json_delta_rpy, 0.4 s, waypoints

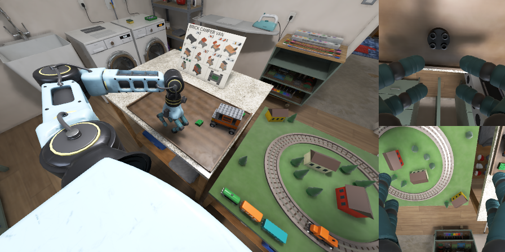R 545 -165 1301, 0 0 -100, 0 100 0, 112, tips 19 -66 131, 19 66 131, -19 66 131, -19 -66 131. L 326 334 938, -20 -2 -98, 10 -99 0, 32, tips 19 24 109, 19 -24 109, -19 -24 109, -19 24 109. Base. Head 40 53. Camera 110 50 1407, 46 39 -80, 64 -76 0

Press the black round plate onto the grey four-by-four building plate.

{"right": {"position": {"x": 0.7, "y": -0.1, "z": -0.4}, "index": {"index_x": 0.0, "index_y": -0.1, "index_z": 0.0}, "middle": {"middle_x": 0.0, "middle_y": -0.1, "middle_z": 0.0}}, "left": {"position": {"x": -8.1, "y": 5.0, "z": -26.0}, "rotation": {"roll": -0.2, "pitch": 0.1, "yaw": -3.8}, "thumb": {"thumb_x": 0.0, "thumb_y": 0.2, "thumb_z": 0.1}, "index": {"index_x": 0.0, "index_y": -0.1, "index_z": -0.1}, "middle": {"middle_x": 0.0, "middle_y": 0.1, "middle_z": 0.2}, "ring": {"ring_x": 0.0, "ring_y": 0.1, "ring_z": -0.1}}, "base": {"forward": 0.1, "left": 0.0, "turn_left": 0.0}}
